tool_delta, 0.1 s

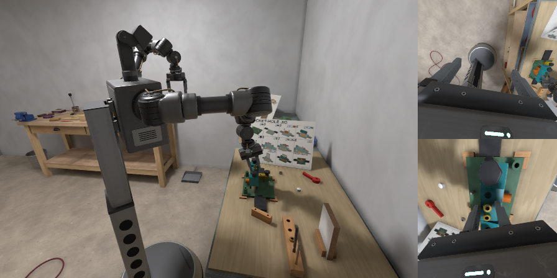R 214 557 948, 26 96 -6, -96 26 -6, 33. L -211 203 1327, 0 100 0, 90 0 -44, 110. Base. Camera 691, -2 37 93, 100 5 0

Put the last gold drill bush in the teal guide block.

R518497474498500502500 L500500500 B500500500
